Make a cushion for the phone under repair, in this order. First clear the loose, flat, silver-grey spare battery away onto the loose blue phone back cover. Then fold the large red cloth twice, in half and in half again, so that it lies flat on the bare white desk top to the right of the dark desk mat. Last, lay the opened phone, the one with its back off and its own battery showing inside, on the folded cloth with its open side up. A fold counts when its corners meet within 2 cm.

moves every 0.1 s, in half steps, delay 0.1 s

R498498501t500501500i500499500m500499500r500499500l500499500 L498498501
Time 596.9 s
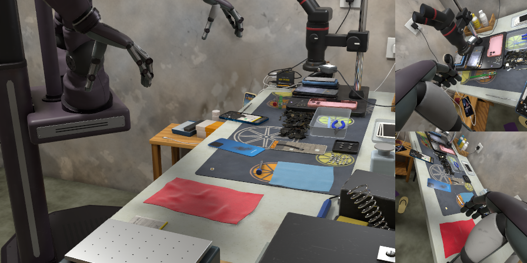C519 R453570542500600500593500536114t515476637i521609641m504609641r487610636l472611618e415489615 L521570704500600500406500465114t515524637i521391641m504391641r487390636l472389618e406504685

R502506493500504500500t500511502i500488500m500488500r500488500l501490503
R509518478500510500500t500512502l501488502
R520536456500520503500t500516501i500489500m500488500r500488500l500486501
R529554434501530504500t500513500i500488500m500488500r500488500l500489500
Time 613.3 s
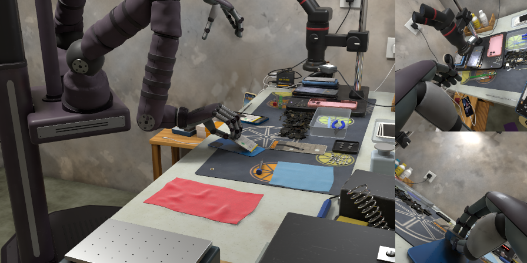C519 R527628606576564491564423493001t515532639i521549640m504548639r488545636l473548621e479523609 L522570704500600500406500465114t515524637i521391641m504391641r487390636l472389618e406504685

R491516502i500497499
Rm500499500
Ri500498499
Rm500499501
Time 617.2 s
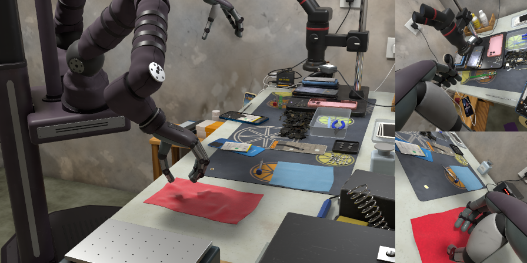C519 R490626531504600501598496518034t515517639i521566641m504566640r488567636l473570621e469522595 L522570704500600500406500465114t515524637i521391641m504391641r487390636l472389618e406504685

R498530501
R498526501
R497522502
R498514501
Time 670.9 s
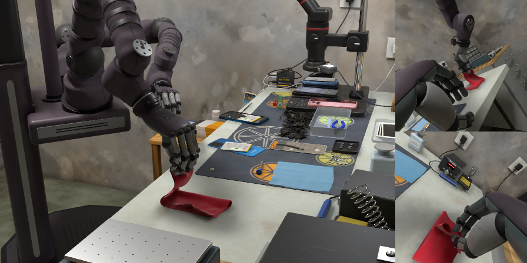C519 R492614519513599493585485450000t515537639i521551641m504547640r488543636l473546621e438502595 L473618599507574433482567572030t515480640i521435641m504435641r487435636l473432621e467571743

hold
hold
hold
R501492502504500505500
R504484499508500511500
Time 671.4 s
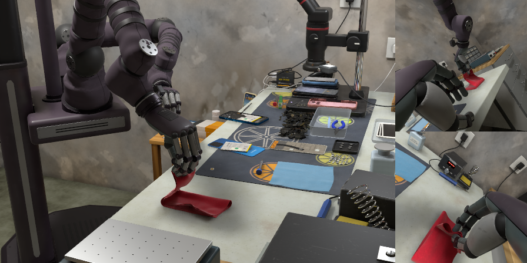C519 R492615518511599493585487450000t515537639i521551641m504547640r488543636l473546621e439503595 L473618599507574433482567572030t515480640i521435641m504435641r487435636l473432621e467571743

R511476495511498519500
R515474489513500525500
R519476486515500527500
R524480485515500527500
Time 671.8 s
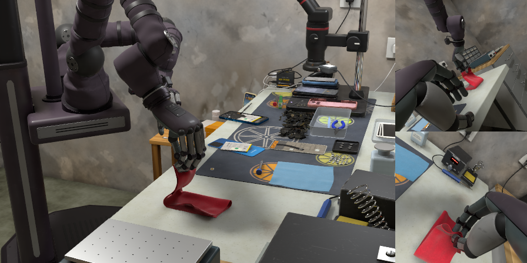C519 R494611517498600502586503450000t515537639i521551641m504547640r488543636l473546621e444504596 L473618599507574433482567572030t515480640i521435641m504435641r487435636l473432621e467571743

R522486486512500523500
R519490489509500518500
R510494493505502511500
hold
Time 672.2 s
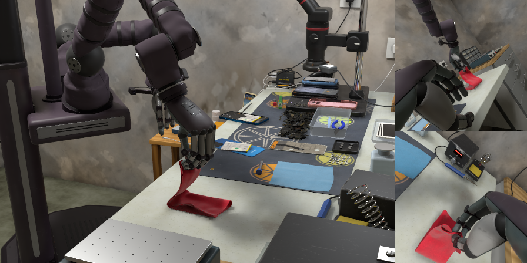C519 R497609515486599509585517450000t515537639i521551641m504547640r488543636l473546621e452508596 L473618599507574433482567572030t515480640i521435641m504435641r487435636l473432621e467571743

hold
hold
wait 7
R503502498502500503500
R512510493502500506500
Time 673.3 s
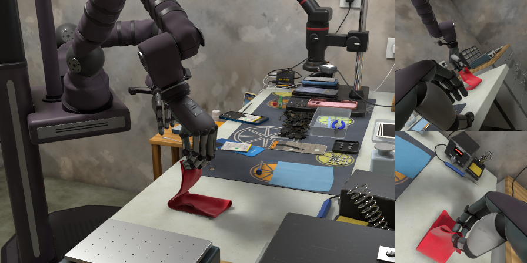C519 R497609515485598509585517450000t515537639i521551641m504547640r488543636l473546621e452509595 L473618599507574433482567572030t515480640i521435641m504435641r487435636l473432621e467571743

R519516489504500509500
R522520486504500509500
R524524485507500510500
R525528484507502510500
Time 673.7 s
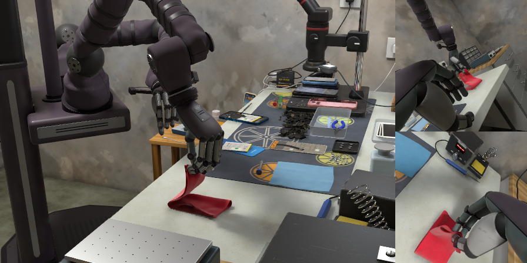C519 R501612513480597512584524451000t515537639i521551641m504547640r488543636l473546621e459515593 L473618599507574433482567572030t515480640i521435641m504435641r487435636l473432621e467571743

R525532484505502511500
R523536483504502509500
R519538486504502509500
R518538487505500506500
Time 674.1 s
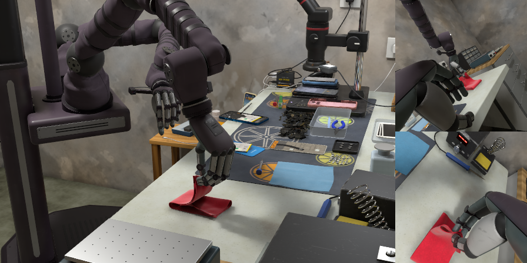C519 R505618510473595516581531451000t515537639i521551641m504547640r488543636l473546621e466525589 L473618599507574433482567572030t515480640i521435641m504435641r487435636l473432621e467571743

R515536489504500505500
R510534490502500503500
R506530495502500503500
R504528495502500503500
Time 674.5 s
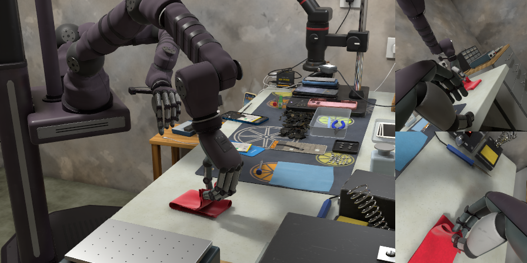C519 R508625508470594518580535452000t515537639i521551641m504547640r488543636l473546621e469532586 L473618599507574433482567572030t515480640i521435641m504435641r487435636l473432621e467571743

R500522497
R502518499501500502500
hold
hold
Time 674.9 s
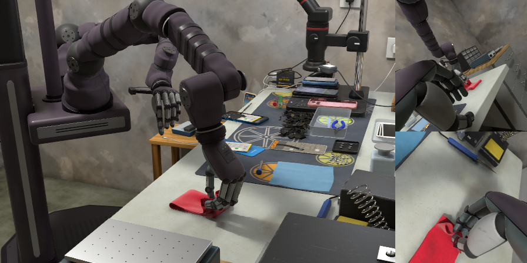C519 R509630507468593520579537452000t515537639i521551641m504547640r488543636l473546621e470536584 L473618599507574433482567572030t515480640i521435641m504435641r487435636l473432621e467571743

hold
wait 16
R502498499498500497500
R503498498495500494500t501510497i499493497m500500499r500504500l500504500
R505498496493500490500t500498500i500500499m500505500r500509500l500506500
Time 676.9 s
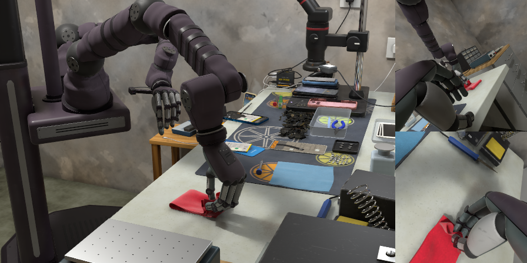C519 R509630507469593519580536452000t515537639i521551641m504547640r488543636l473546621e470535584 L473618599507574433482567572030t515480640i521435641m504435641r487435636l473432621e467571743

R503498498493500490500t500492501i500504500m500508501r500509500l500509500
R503500498495500489500t500488501i500507500m500510501r500509500
R503498498495500489500t500491500i500506500m500506500r500506500l500508500
R503498498495500489500t500493500i500506500m500505500r500508500l500508500
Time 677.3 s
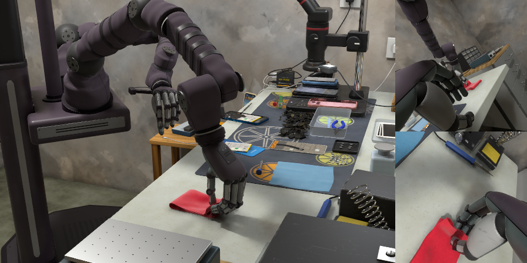C519 R511631506475596515582529451014t515528640i521557641m504557641r488555636l473555621e469533585 L473618599507574433482567572030t515480640i521435641m504435641r487435636l473432621e467571743

R503496498493500490500t500496500i500504500m500504500r500506500l500508500
R504498499493500490500t500495500i500505500m500505500r500506500l500507500
R504498499492500489500t500495500i500504500m500505500r500505500l500506500
R502496499493500488500i500504500m500504500r500504500
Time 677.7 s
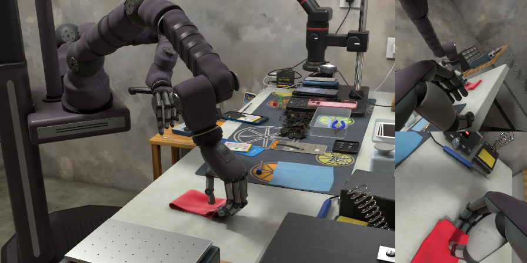C519 R512631506480597512583523450024t515522640i521562640m504562641r488562636l473565621e468531585 L473618599507574433482567572030t515480640i521435641m504435641r487435636l473432621e467571743

R500496497495500489500
hold
R501496502498500497500
hold
